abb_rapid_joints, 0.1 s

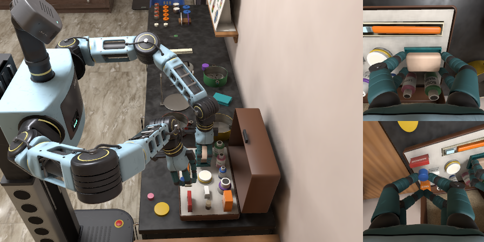R joints 121 40 -126 119 83 -65 2, 478 -162 151, 33 -8 -94, 25 97 0, 12, tips 19 -15 130, 19 14 130, -19 6 127, -19 -6 127. L joints 97 6 -120 64 -70 67 142, 543 31 63, 0 0 -100, 1 100 0, 65, tips 19 40 131, 19 -41 131, -19 -40 131, -19 41 131. Torso joints 710. Base. Camera 430 -828 1013, 3 74 -68, 100 -3 0
T_ROB_R: MoveAbsJ [121.0,39.9,-126.2,118.8,82.6,-65.3,1.8], vmax, fine, tool0;
T_ROB_R: g_MoveTo 12.4;
T_ROB_R: Set_thumb [18.7,-14.5,130.1];
T_ROB_R: Set_index [18.6,14.1,130.1];
T_ROB_R: Set_middle [-18.6,5.9,127.1];
T_ROB_R: Set_ring [-18.6,-5.8,127.0];
T_ROB_L: MoveAbsJ [97.1,5.8,-120.0,64.2,-70.0,67.3,141.7], vmax, fine, tool0;
T_ROB_L: g_MoveTo 64.9;
T_ROB_L: Set_thumb [18.9,40.4,131.1];
T_ROB_L: Set_index [18.6,-40.7,131.5];
T_ROB_L: Set_middle [-18.6,-40.1,131.2];
T_ROB_L: Set_ring [-18.6,41.0,131.3];
Set_torso [709.9];
Set_base [0.0,0.0,0.0];

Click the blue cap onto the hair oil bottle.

T_ROB_R: g_MoveTo 0.0;
T_ROB_R: Set_thumb [18.7,-3.0,125.5];
T_ROB_R: Set_index [18.6,-3.2,122.0];
T_ROB_R: Set_middle [-18.6,-2.4,123.0];
T_ROB_R: Set_ring [-18.6,2.8,122.9];
T_ROB_L: MoveAbsJ [96.2,5.4,-120.3,63.5,-70.3,66.7,141.6], vmax, fine, tool0;
T_ROB_L: g_MoveTo 50.2;
T_ROB_L: Set_thumb [18.9,31.0,130.4];
T_ROB_L: Set_index [18.6,-25.5,130.5];
T_ROB_L: Set_middle [-18.6,-23.6,129.2];
T_ROB_L: Set_ring [-18.6,25.4,130.3];
